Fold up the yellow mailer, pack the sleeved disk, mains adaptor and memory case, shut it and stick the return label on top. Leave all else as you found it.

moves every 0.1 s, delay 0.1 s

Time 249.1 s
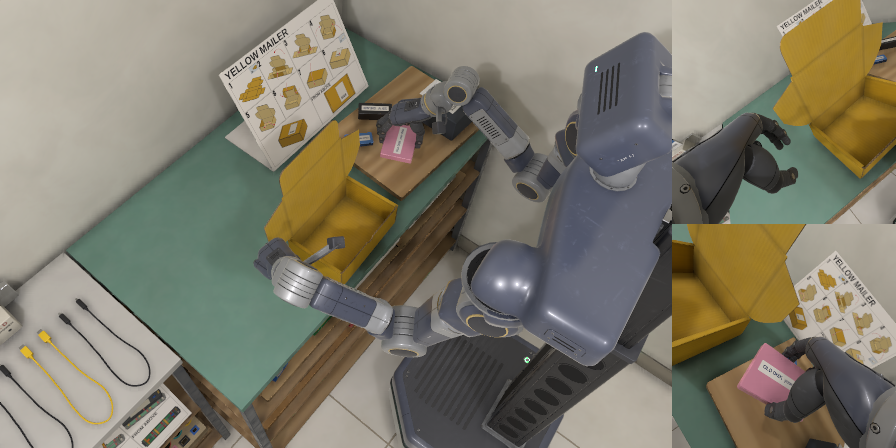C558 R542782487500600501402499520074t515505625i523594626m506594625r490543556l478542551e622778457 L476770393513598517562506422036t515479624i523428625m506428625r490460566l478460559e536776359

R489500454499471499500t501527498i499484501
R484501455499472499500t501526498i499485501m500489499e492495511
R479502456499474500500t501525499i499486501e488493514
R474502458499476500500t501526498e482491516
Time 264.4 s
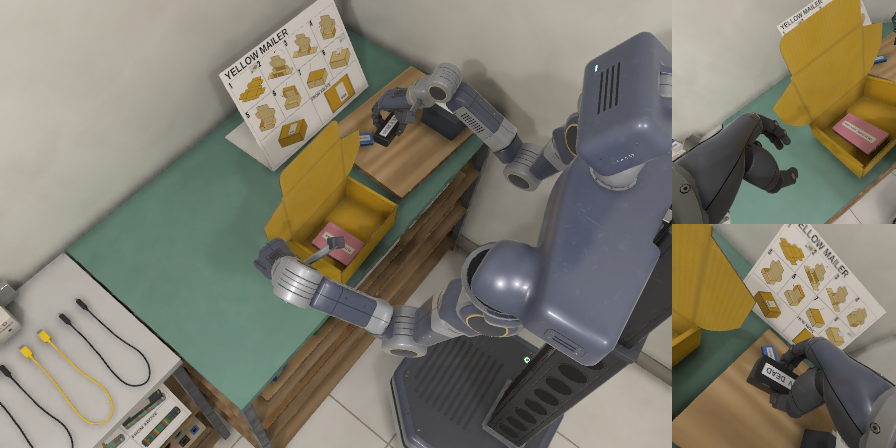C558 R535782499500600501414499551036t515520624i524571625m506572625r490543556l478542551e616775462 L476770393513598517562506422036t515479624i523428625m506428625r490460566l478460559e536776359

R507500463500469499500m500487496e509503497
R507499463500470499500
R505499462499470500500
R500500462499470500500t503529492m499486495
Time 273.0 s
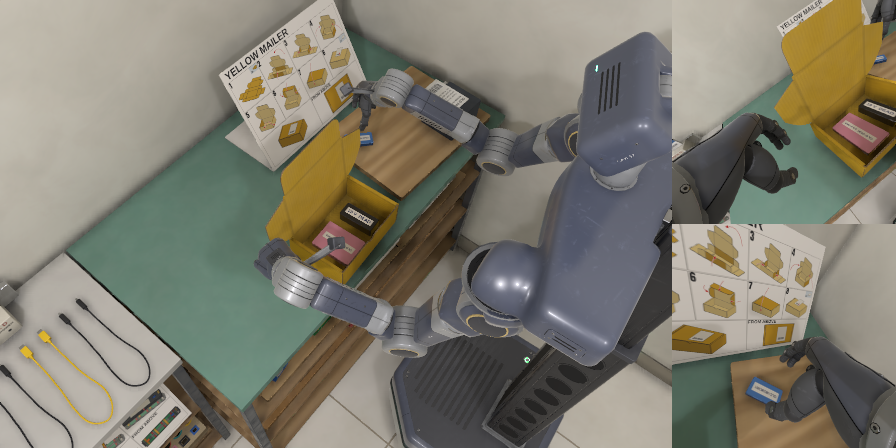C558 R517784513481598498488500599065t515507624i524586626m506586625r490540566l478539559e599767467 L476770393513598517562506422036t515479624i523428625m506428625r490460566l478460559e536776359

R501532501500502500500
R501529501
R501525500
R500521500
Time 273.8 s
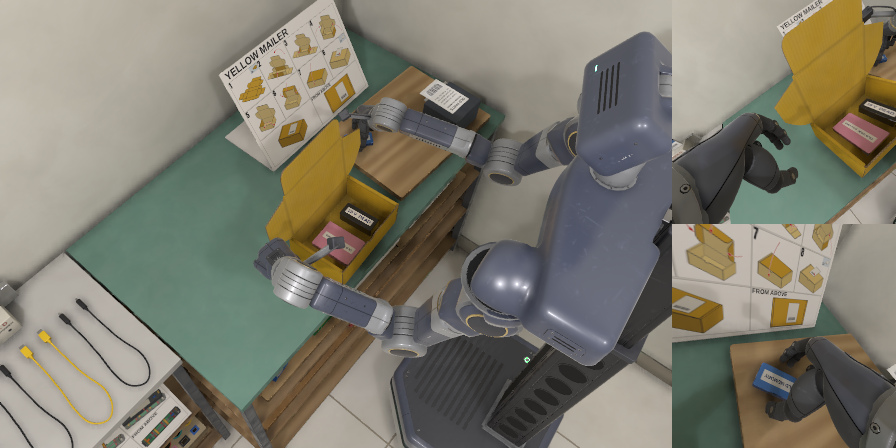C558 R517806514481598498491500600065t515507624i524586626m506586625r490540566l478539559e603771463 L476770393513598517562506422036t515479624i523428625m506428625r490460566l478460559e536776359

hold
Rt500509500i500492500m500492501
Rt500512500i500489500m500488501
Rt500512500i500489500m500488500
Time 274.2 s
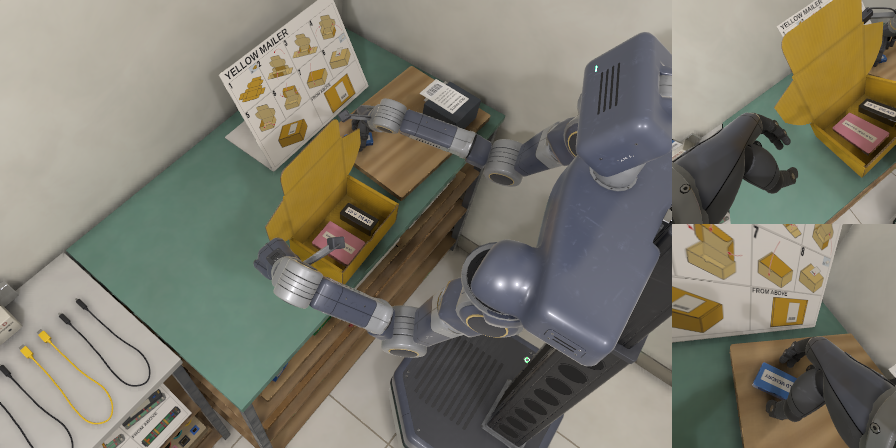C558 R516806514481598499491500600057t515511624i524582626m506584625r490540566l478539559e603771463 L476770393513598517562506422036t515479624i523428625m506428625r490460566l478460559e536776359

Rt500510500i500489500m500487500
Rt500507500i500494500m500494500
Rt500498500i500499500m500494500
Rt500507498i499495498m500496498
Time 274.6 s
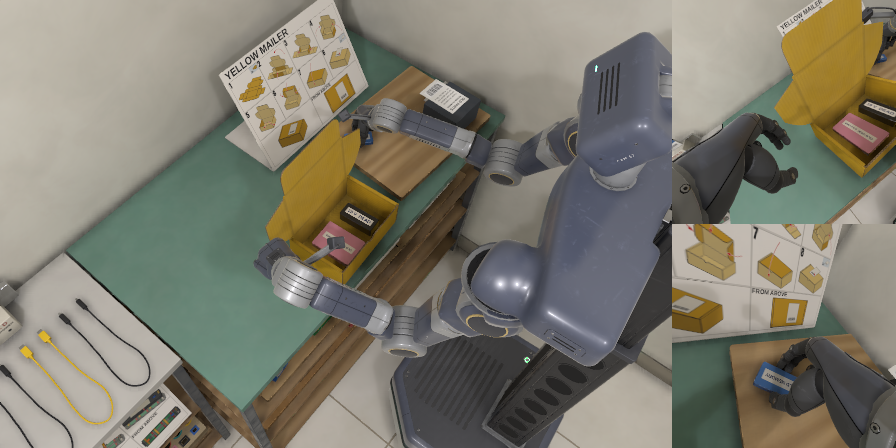C558 R516806514481598499491499600038t515520625i524572626m507574626r490540566l478539559e603771463 L476770393513598517562506422036t515479624i523428625m506428625r490460566l478460559e536776359

Rt502523494i498487497m499488496r500500498l501500498
Rt504538486i498481494m499483493r500500497
Rt504538486i498480495m499483494r500500497l501500497
Ri498479494m499482493r500500497
Rt504535487i498480494m499482494r500500497l501500498
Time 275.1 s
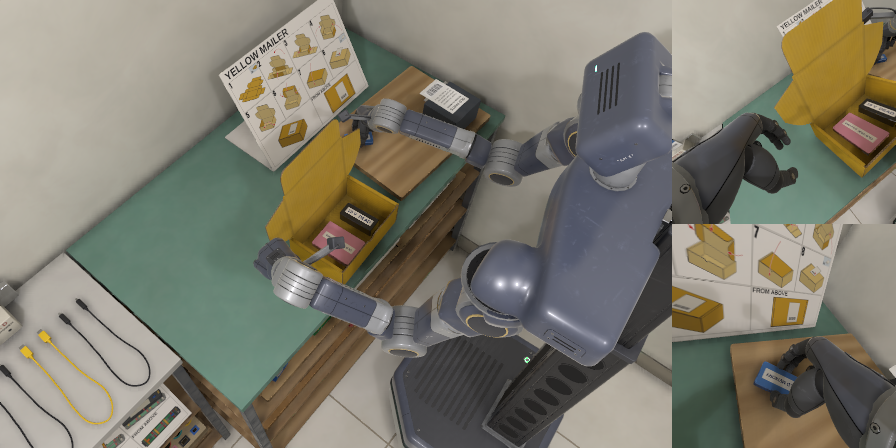C558 R516807514481598498491500600034t515523624i523571625m506572625r490540563l479539557e603771463 L476770393513598517562506422036t515479624i523428625m506428625r490460566l478460559e536776359

Rt503532489i498481495m500484495r500500497l500500498
Rt503528492i499484496m500486496r500500497l500500498
Rt502524493i499486496m500488496l500500498
R501491499t502519495i499488497m499491497r500501497l500501498
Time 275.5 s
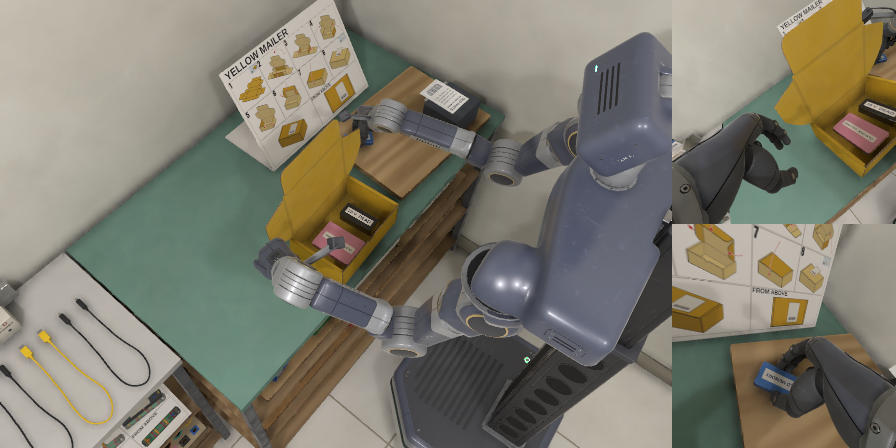C558 R516806514481598498491500600034t515522624i524571625m507571625r490540560l479539554e603771463 L476770393513598517562506422036t515479624i523428625m506428625r490460566l478460559e536776359

R501476499t501517496i499490498m499492498l500501498
R500464499t501516496
R502462498t502518496r499501499l500501499
R505465493500499500500t502520495i498489497m500491497l500501499
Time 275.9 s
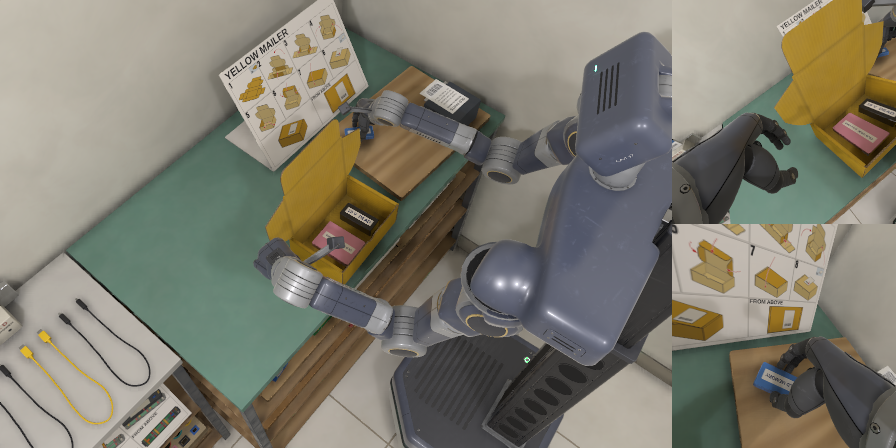C558 R516798514481598498491500600035t515521624i524571625m506572625r491540557l479540552e602770464 L476770393513598517562506422036t515479624i523428625m506428625r490460566l478460559e536776359

R508471487500497500500t502523494i498487497m500489496r499502499
R512478480500495500500t502524494
R516485473500493500500t502525493i499486497m499488496
R520490465500492500500
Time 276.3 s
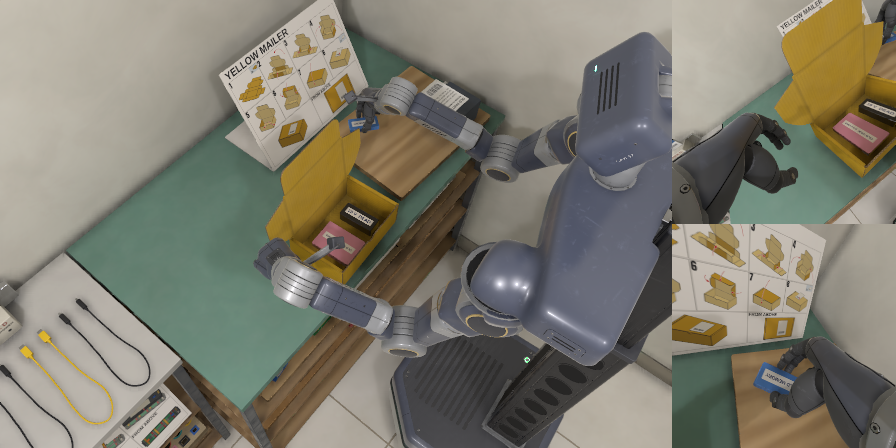C558 R520785508481598498487500599035t515522624i524570625m507571625r490542556l478542551e602770464 L476770393513598517562506422036t515479624i523428625m506428625r490460566l478460559e536776359

R523495459500490499500e520513485
R524498457500489499500
R525499456499489500500t503523494i498487497m500489497
R522499456499489500500
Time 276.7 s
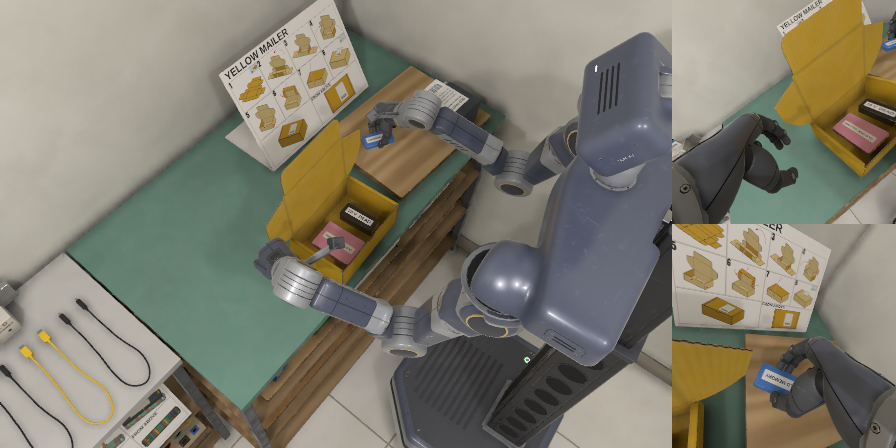C558 R529782491482598496472499596035t515522624i524570626m506571625r490542556l478542551e610776457 L476770393513598517562506422036t515479624i523428625m506428625r490460566l478460559e536776359

R515500456500489500500t502522495i498488497m500490497
R506501456500488499500t502521495m500491497
R497501458499488499500t502520495i499489497
R487502459499488500500
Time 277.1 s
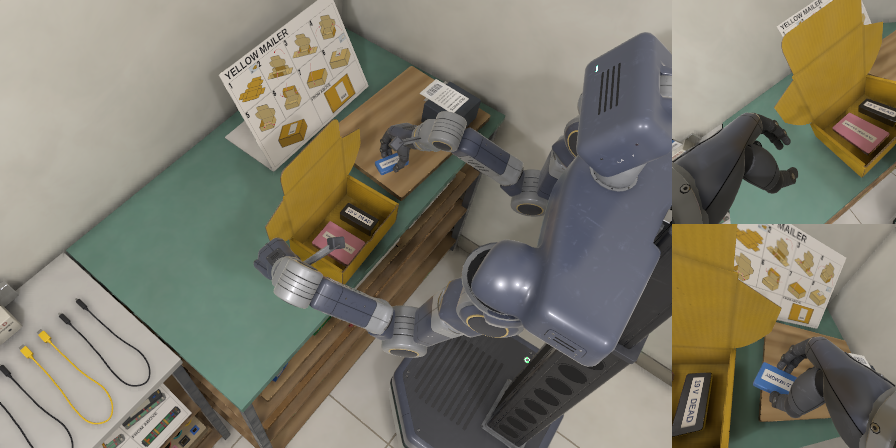C558 R535782472483598492457499590035t516521624i523570626m506571625r490542556l478542551e618780447 L476770393513598517562506422036t515479624i523428625m506428625r490460566l478460559e536776359

R478503460500487500500m499492497
R472503461500487500500
R469502462500487500500t501521495m499491497e476492514
R468502462500486500500t502522494i499488497e474490514
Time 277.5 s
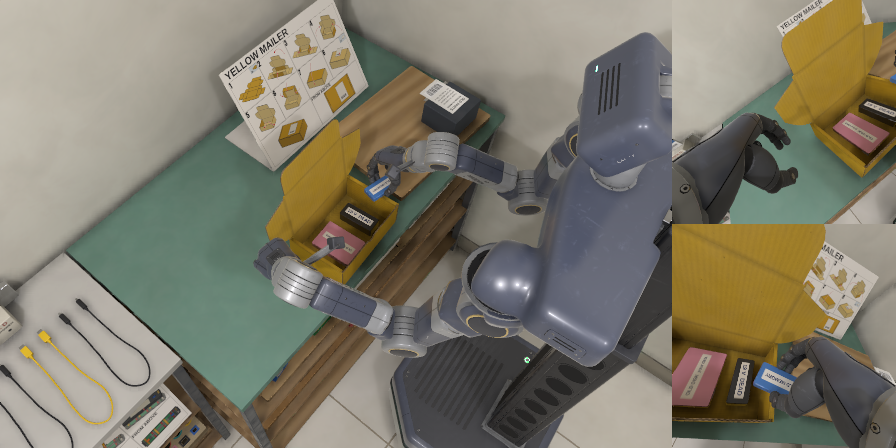C558 R526784454485598489440500580035t516521624i524570625m506571625r490542556l478542551e613779448 L476770393513598517562506422036t515479624i523428625m506428625r490460566l478460559e536776359

R467502462499487501500e472489510
R467503462499487501500
R467503461500487500500t502523494m500490497
R475501470500490500500
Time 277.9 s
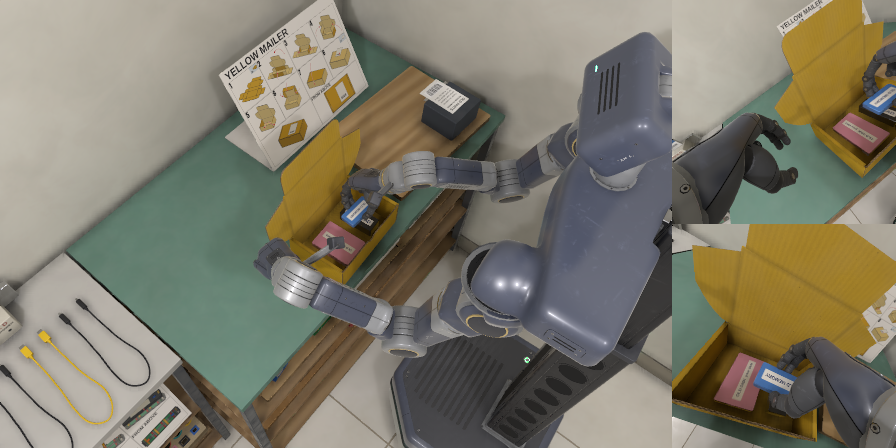C558 R511785437488598486425500566035t516521624i524570625m506571625r490542556l478542551e601775452 L476770393513598517562506422036t515479624i523428625m506428625r490460566l478460559e536776359

R489500486499495501500
hold
hold
hold
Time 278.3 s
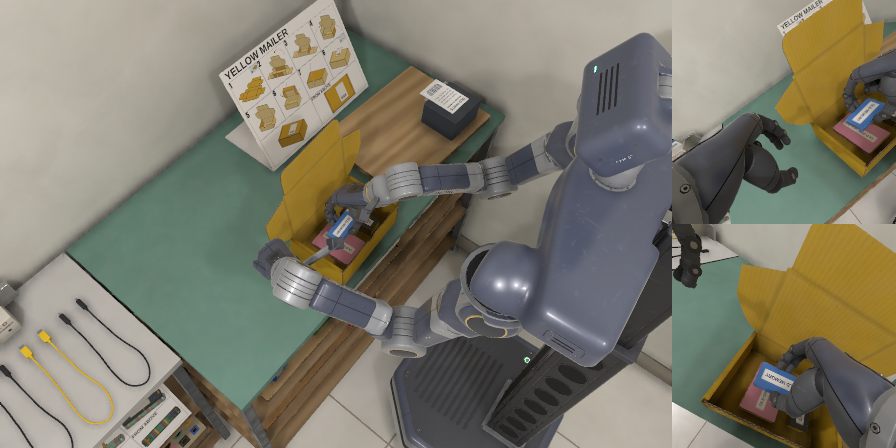C558 R505786429489598485419500559035t515521624i524570625m506571625r490542556l478542551e595772452 L476770393513598517562506422036t515479624i523428625m506428625r490460566l478460559e536776359

hold
R499517503
R497535506
R498538505
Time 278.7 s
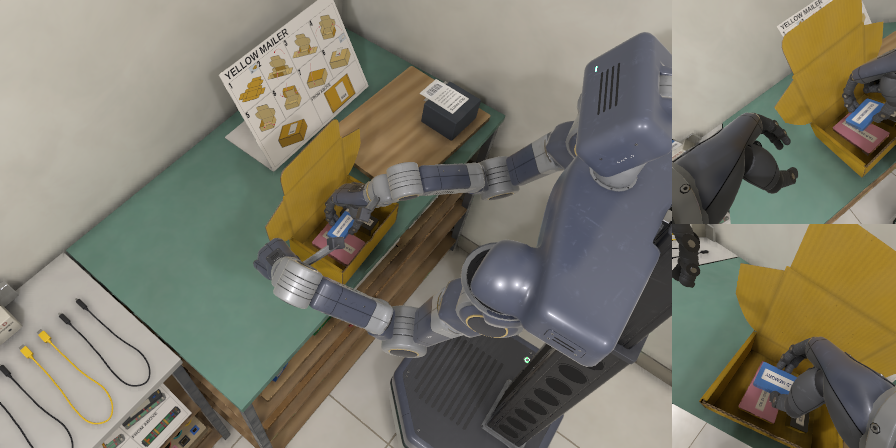C558 R504789430489598484419500559035t515521624i524570625m506571625r490542556l478542551e596773452 L476770393513598517562506422036t515479624i523428625m506428625r490460566l478460559e536776359

R499532504t501522495
R500527502
R501521500
R501512500
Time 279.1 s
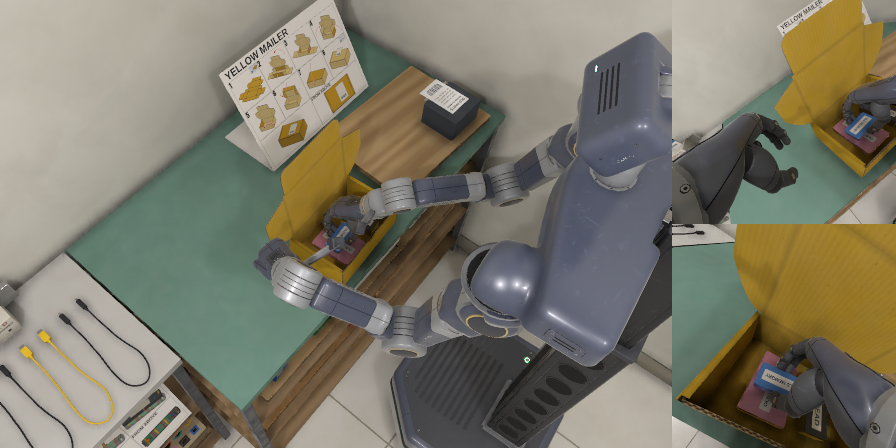C558 R503804432489598484419501559035t515521624i524570625m506571625r490542556l478542551e602776450 L476770393513598517562506422036t515479624i523428625m506428625r490460566l478460559e536776359

Rt502521495m500491497
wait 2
Rt501510498i499495499m500496499
Rt500501500i499500500m499500500
Rt500499500i500502500m500502500
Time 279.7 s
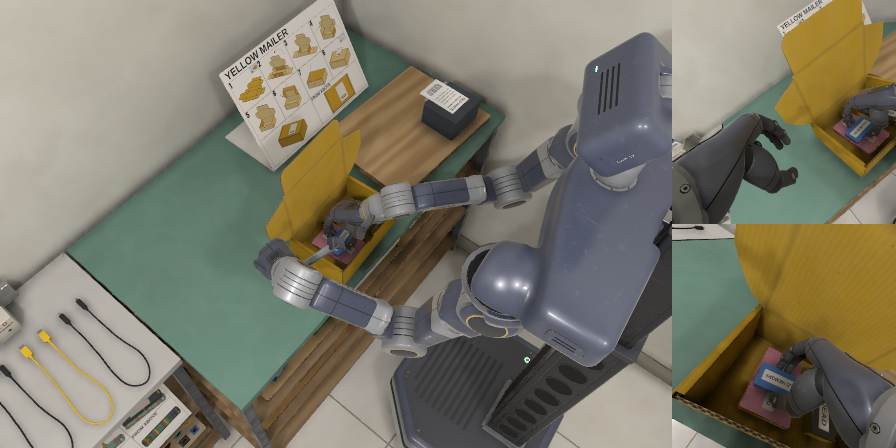C558 R503807432489598484419500559036t515520624i524570625m507571625r490542556l478542551e603776449 L476770393513598517562506422036t515479624i523428625m506428625r490460566l478460559e536776359

Rt500498500i500503500m500503500
Rt500497500i500504500m500504500
Rt500494500i500506500m500507500r500499502l500499501
Rt500496500i500505500m500507500r501497503l501497503
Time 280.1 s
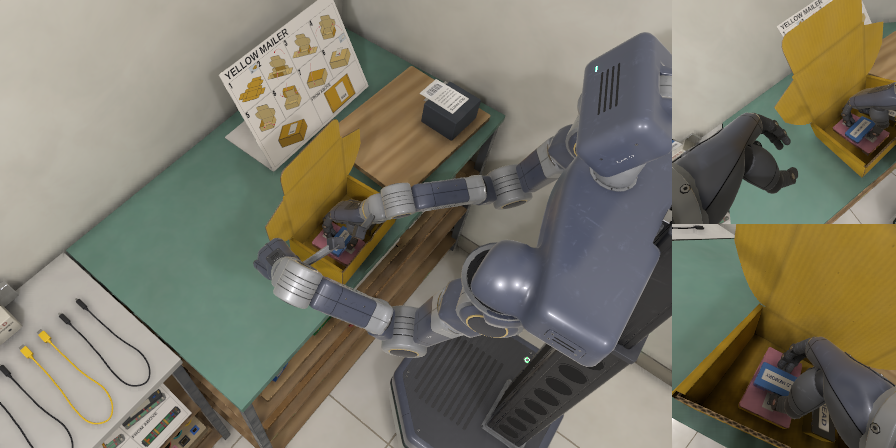C558 R503807432489598484419500559042t515517625i524575625m506574625r490542556l478541551e603777449 L476770393513598517562506422036t515479624i523428625m506428625r490460566l478460559e536776359

Rm500506500r500499506l501498505
Rm500504501r500499504
Rr500500503l500500502
Rt500501500r500500502l500500502
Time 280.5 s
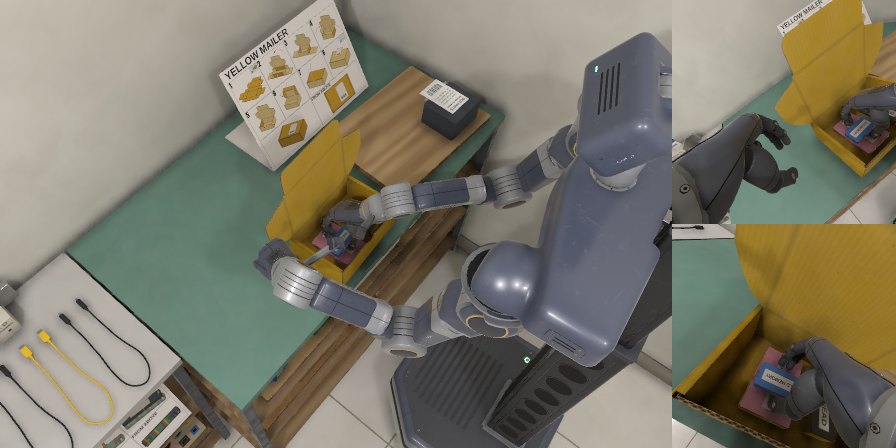C558 R503807432489598485419500559051t515514624i524578625m506580625r490540562l479539556e603777449 L476770393513598517562506422036t515479624i523428625m506428625r490460566l478460559e536776359

Rr500500502
Rm500501500r500500502
Rr500500502l500500502
Rr500500502
R502489499t500499500i500501500e496497505 L498493505504499496500
R504469498e490495508 L493481515510496487500
R505455498m500499500e485493508 L489473522514494481500
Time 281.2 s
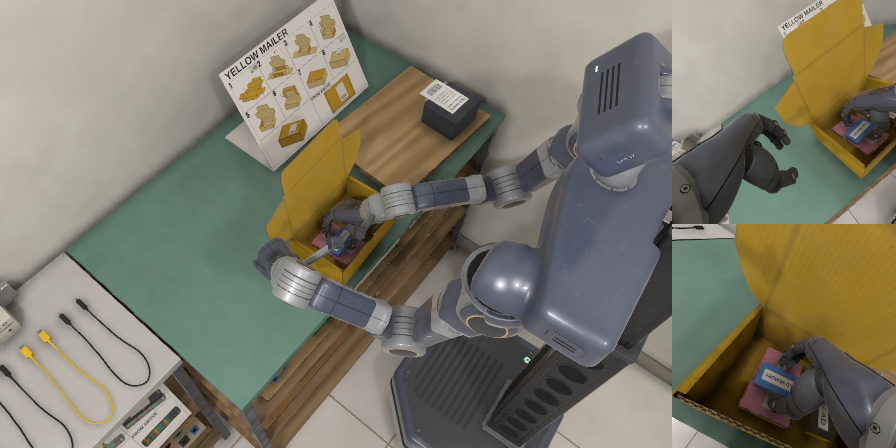C558 R503805431489598484419500559050t515515624i524579625m506581625r490540566l478539559e603776450 L476769394515597520563506422036t515479624i523428625m506428625r490460566l478460559e535775359

R506453498m500498500e483491507 L489472523516493480500
R509459502498500501500 L489472523517493480500
R515468509496501502500 L490472523516493480500
R522481519493502504500 L490473524516493480500
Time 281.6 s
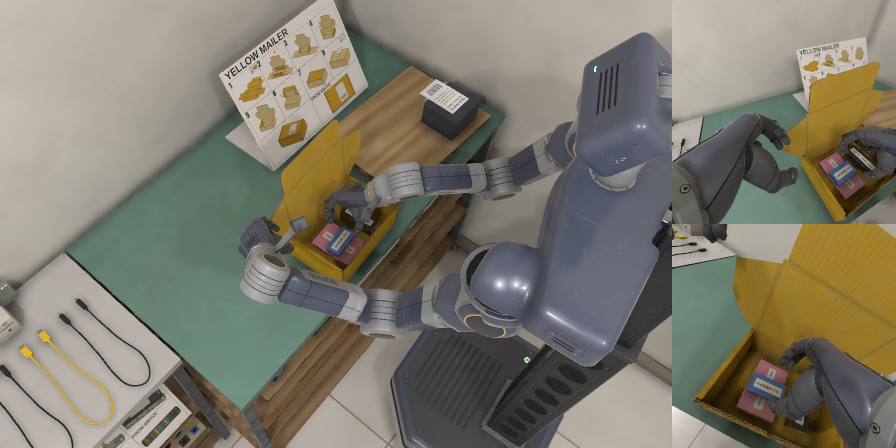C558 R506786431488598483420500559051t515514624i524579625m506580625r490540566l478539559e597773453 L471756404539581543571503430036t515479624i523428625m506428625r490460566l478460559e524768366

R529494527489503506500 L490473524516492480500
R533503533487503507500 L491473524516492480500
R535506536487504508500 L491473524516493480500
R535508536486504508500 L493480518513495485500
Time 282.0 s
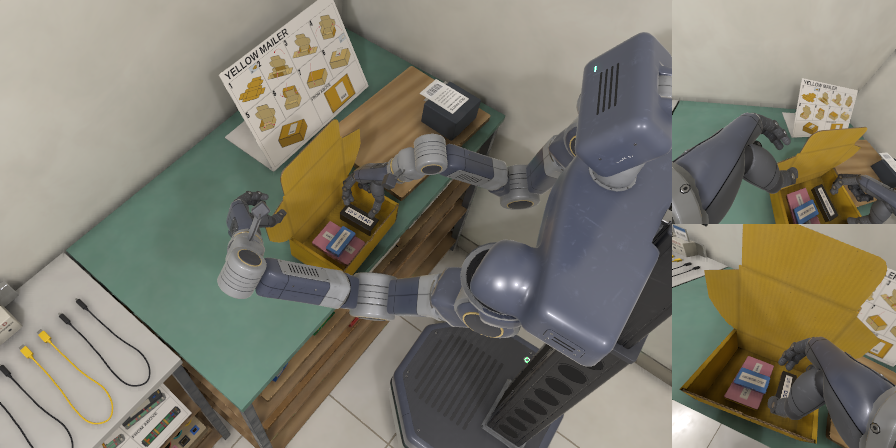C558 R517782442479593470422503562051t515514624i524579625m506579625r490540566l478539559e613779448 L467744416555553565578495438036t515479624i523428625m506428625r490460566l478460559e520762373

R535509536486504508500 L497491508506497493500
R527507528490503506500
R513503513495501503500
hold
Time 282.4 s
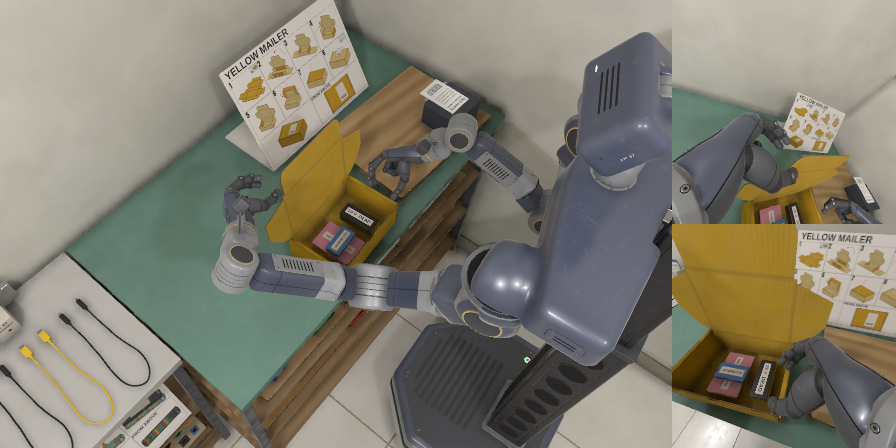C558 R530785456467582454425506566051t515514624i524579625m506579625r490540566l478539559e628783433 L465738421558537573580490441036t515479624i523428625m506428625r490460566l478460559e519760376

hold
hold
hold
hold
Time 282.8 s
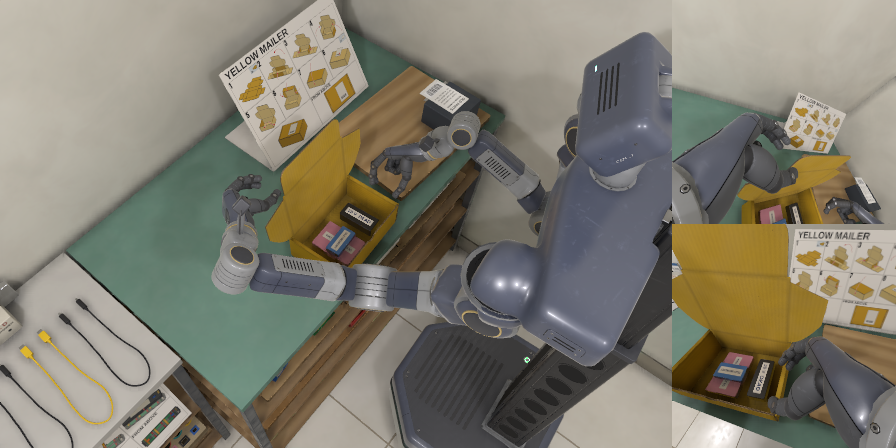C558 R531785456466582453425507566051t515514624i524579625m506579625r490540566l478539559e628783432 L465738421558537573580490441036t515479624i523428625m506428625r490460566l478460559e520760376

L503498499
L503498499
hold
hold
R501509501500501500500 L509504511
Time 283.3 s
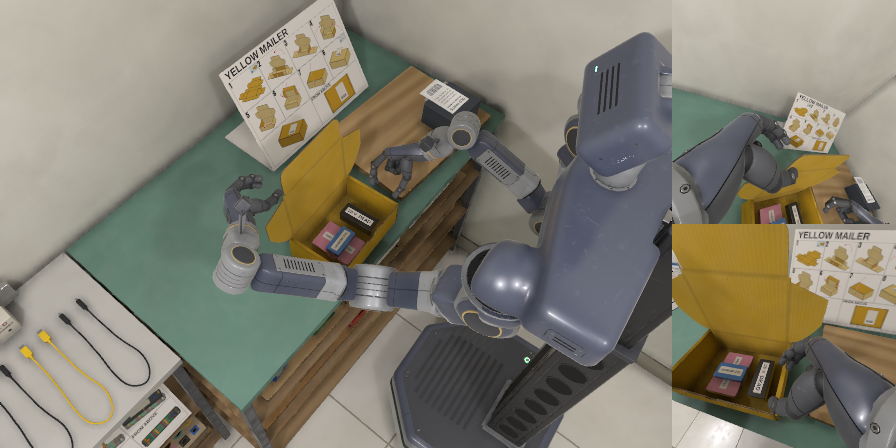C558 R531785456466582453425507566051t515514624i524579625m506579625r490540566l478539559e628783432 L465738421558537573580490441036t515479624i523428625m506428625r490460566l478460559e520761376

R501518501 L516508521500501499500
R501517501500501500500 L519510524
R501512501 L518510522
R501509500 L517510520
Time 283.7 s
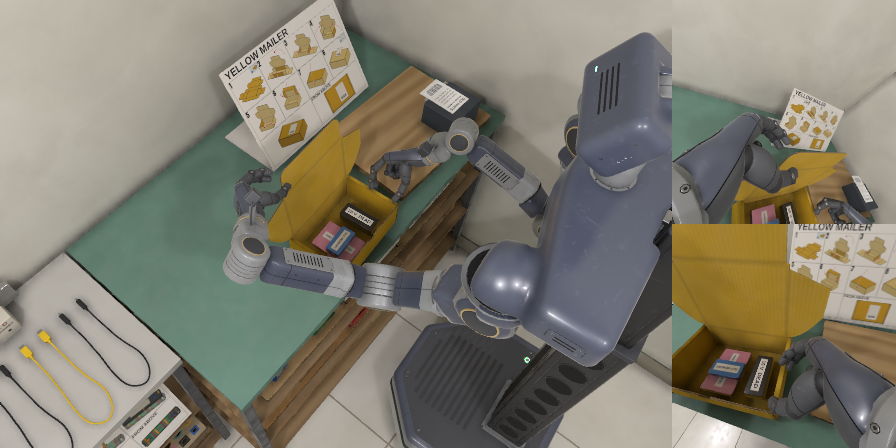C558 R531791457466582454426507567051t515514624i524579625m506579625r490540566l478539559e629782429 L470741428559537572580490440036t515479624i523428625m506428625r490460566l478460559e525764378

R501507499 L516509518
R501507499 L510505511
Rt497501500
R500507498
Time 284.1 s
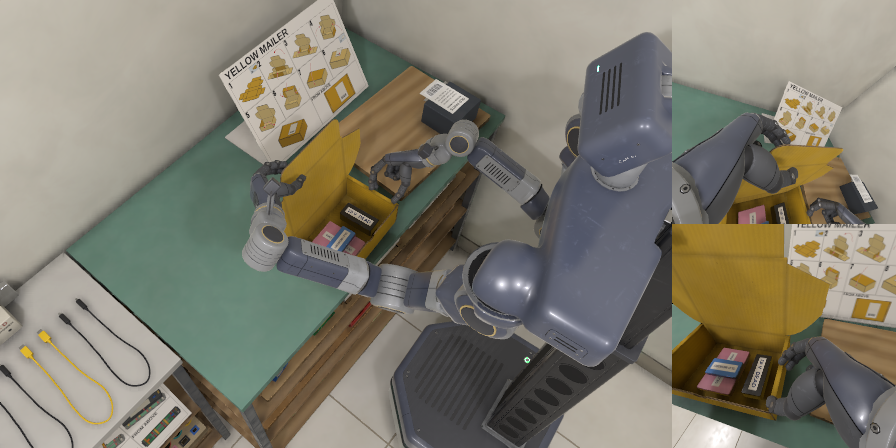C558 R531792457465581454426506567051t518514624i524579625m507579625r490540566l478539559e630782428 L477744435559537572580490440036t515479624i523428625m506428625r490460566l478460559e531767378

Rt495501500
hold
Rt494501500
Rt494502500i498500500 L499500500
Rt493502500
hold
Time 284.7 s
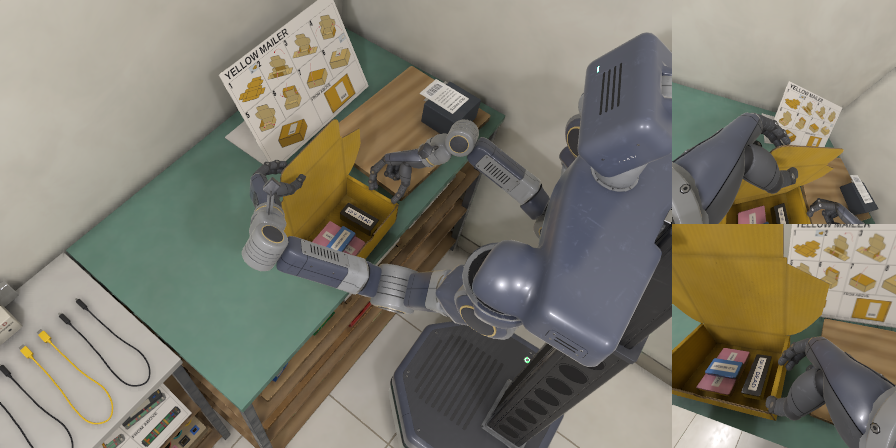C558 R531792457465581453426506567051t517513624i524579625m507579625r490540566l478539559e630782429 L476744435559537572580490440036t515479624i523428625m506428625r490460566l478460559e531767378

Rt493502500
hold
Rt492502499
Lt500495500i500504500m500504500
Rt492503499
Ri499501500 Lt500495500i500504500m500504500
Rt491503500 Lt500496500i500504500m500504500
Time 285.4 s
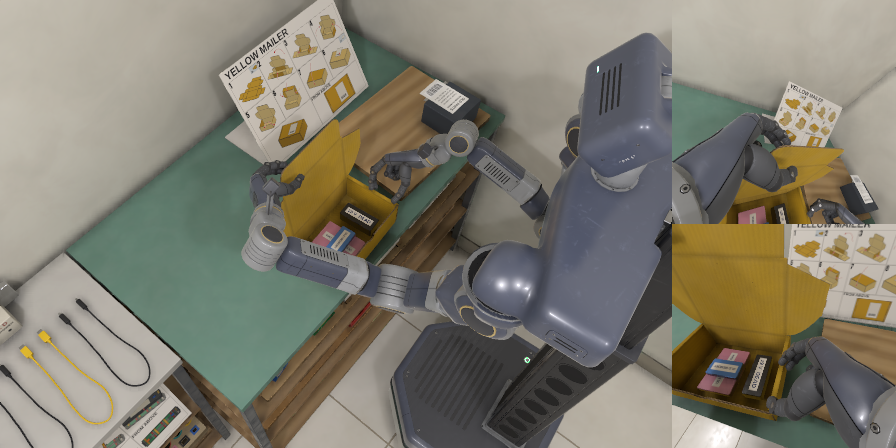C558 R531792457465581453426506567051t517513624i524579625m507579625r490540566l478539559e630782429 L476744435559537572580490440029t515475624i523431625m506431625r490460566l478460559e531767378

Lt500496500i500504500m500504500
Lt500496500i500504500m500504500
Rt491503499 Lt500496500i500504500m500504500
Rt490503499 Lt500496500i500504500m500504500
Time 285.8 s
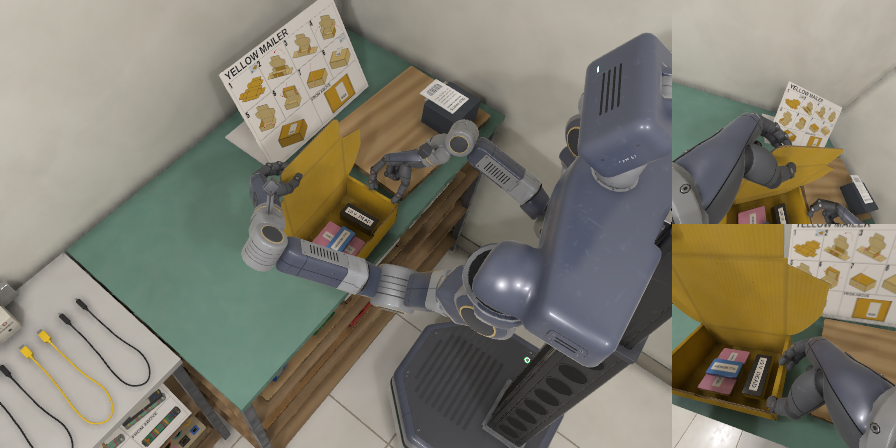C558 R531792457465581453426507567051t516514625i523580625m507579625r490540566l478539559e630782429 L476744435559537572580490440020t515470624i523436625m506435625r490460566l478460559e531767378

Lt500496500i500504500m500504500
Lt500496500i500504500m500504500
Lt500496500i500504500m500504500
Rt490503499i500500501 Lt500496500i500504500m500505500
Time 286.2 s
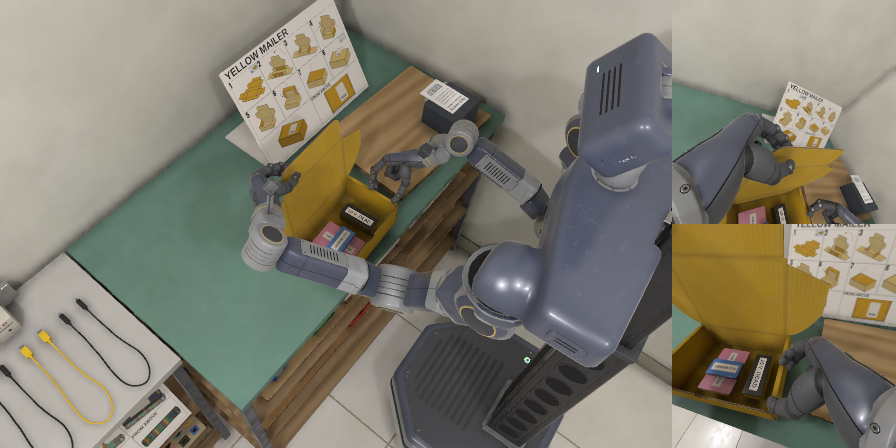C558 R531792457465581453426507567051t516514624i523580625m507579625r490540566l478539559e630782429 L476744435559537572580490440010t515465624i523441625m506440625r490460566l478460559e531767378

Lt500496500i500505500m500505500
Rt489504499 Lt500496500i500505500m500505500
Lt500496500i500505500m500503500
Lt501492497i499503498m500503498r500500499
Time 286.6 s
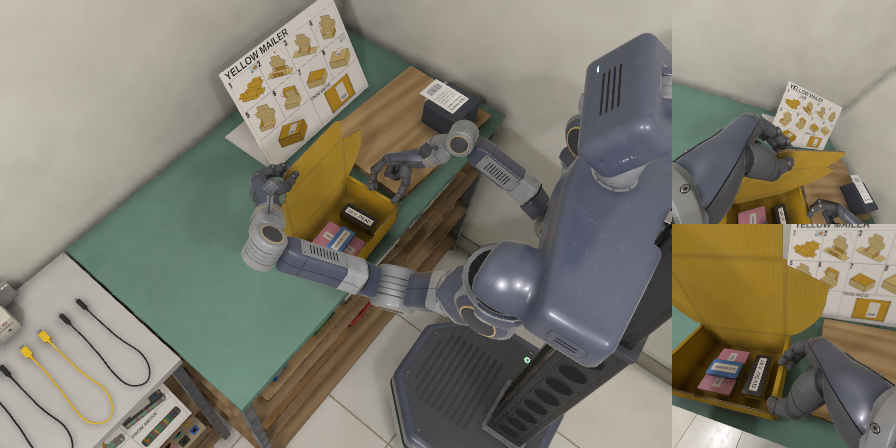C558 R531792457465581453426506567051t516514624i524579626m507579625r490540566l478539559e630782429 L476744435559537572580490441001t515462625i524446626m506445626r490460566l478460559e531767378

Rt489504499 Lt503476489i497510495m499511494r500500497l501500498
Ri500500499 Lt505462478i496517491m498517489
Lt506461476i496520490m498519488r500500497l501500497
Rt488504499 Li497521489m498520487r500500497
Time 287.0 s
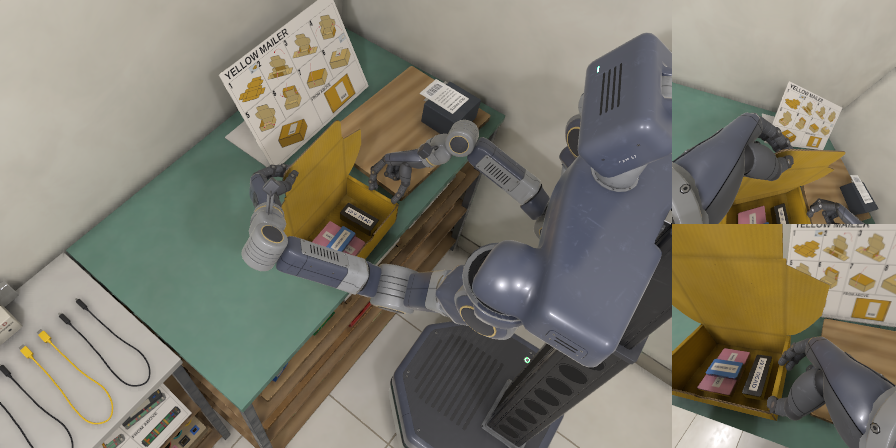C558 R531792457465581453426507567051t516514624i524579626m507579625r490540566l478539559e630782429 L476744435559537572580490440000t515459624i521446625m507446625r490460564l479460558e531767378

Lm498520488r500500497l500500498
Lr500500497l500500498
Li495520490r500500497l500499498
hold
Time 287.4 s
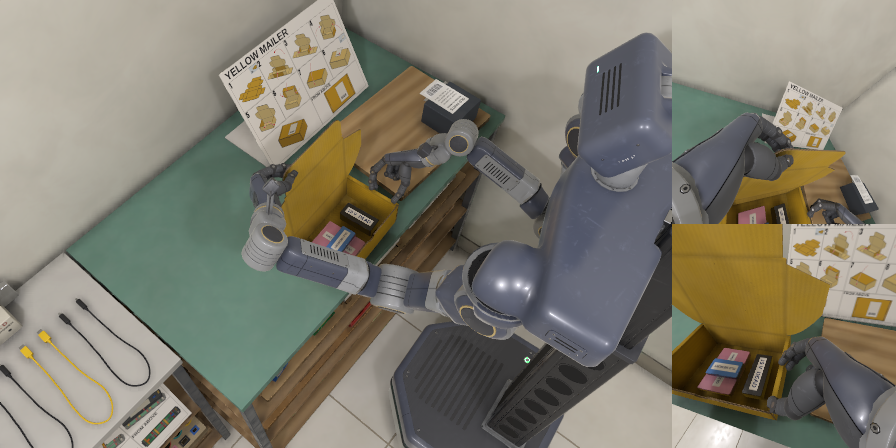C558 R531792457466581453426507567050t516514625i524579625m507579625r490540566l478539559e630782429 L476745435559537572580490441000t516458624i524447625m506447625r490460560l479460555e531767378

Lr500499498l500499498
hold
Rt487504498
Ri500500501 Lt505462477r499499498l500499498
L502499498503500504500
L506499495508500512500
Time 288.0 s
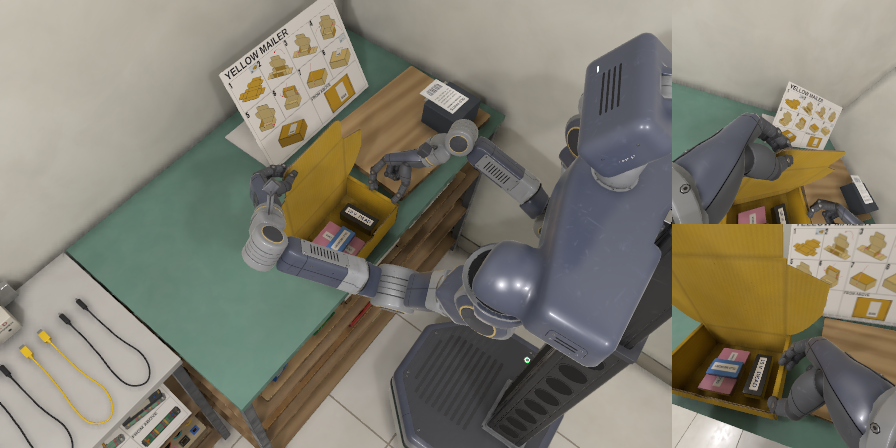C558 R531792457466581453426507567050t515514624i524579626m507579625r490540566l478539559e630782429 L476745435558537572580491441000t515458623i523447625m506447625r490459557l478458551e531767378

L509499493513500517500r500498499
L510499492514501519500
L510500492514501519500
Ri500500499 L509500493515500519500
